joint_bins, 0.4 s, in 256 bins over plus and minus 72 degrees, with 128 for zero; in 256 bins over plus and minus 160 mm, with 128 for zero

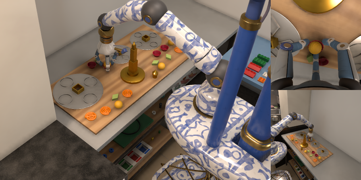R joints -18 55 -15 77 16 51 -86, 615 95 28, 0 1 -100, 9 100 1, 40, tips 0 -29 146, 24 14 147, -24 14 146. Torso joints 530. Base. Camera -419 944 1188, 50 -51 -71, -69 -72 4

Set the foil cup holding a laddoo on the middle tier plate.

129 127 128 128 128 129 127 53 128 130 127 124 127 127 132 126 126 128 128 128 128
